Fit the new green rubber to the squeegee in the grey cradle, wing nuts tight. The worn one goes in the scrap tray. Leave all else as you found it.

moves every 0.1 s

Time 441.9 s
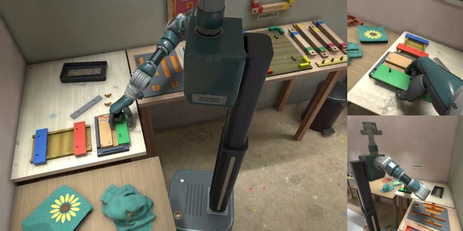C551 R440741437502592462403493477037t515511625i515583625m506544574r491540568l479540559e506679528

R498472501499501500500e495485509
R496460503499503500500r500500498
R488465509500508499500r500500497
R478483517500514499500
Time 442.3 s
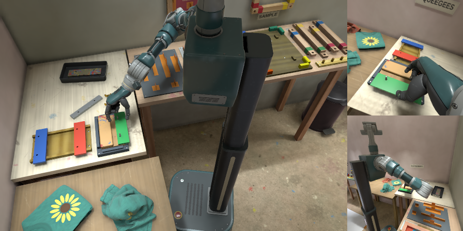C551 R438729438501592461402493480037t515511625i515583625m506543574r491540568l479539560e505673532

R470499523500518498500
R467506525500520499500
R467507525500520499500
R468508525500520499500e495507493
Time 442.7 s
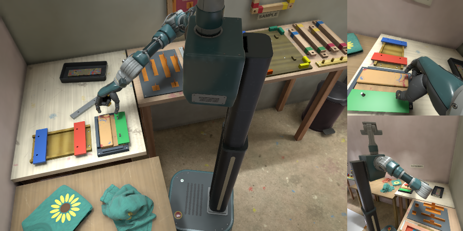C551 R426729448493592462400495505037t515511625i515583625m506543574r491540566l479539560e504676530

R467507525500521499500e492507492
R467507525500521499500
R466506525500521499500
R467507525501520499500
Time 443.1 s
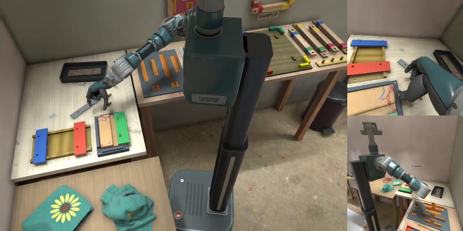C551 R410732460483592465407497537037t515511625i515583625m506543574r491540566l479539560e500679526

R467506524501520499500
R468506524501520499500
R472506521500517499500e485506487
R479505516500513500500e487503490
